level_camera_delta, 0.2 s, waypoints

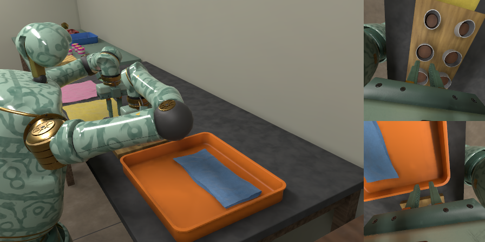R -145 500 961, 1 100 0, -87 0 -49, 23. L -272 497 1182, -2 100 0, 88 2 48, 24. Base. Camera 606, -2 41 91, 100 4 0

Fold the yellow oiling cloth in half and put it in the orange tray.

R500500500 L500500500 B499563500
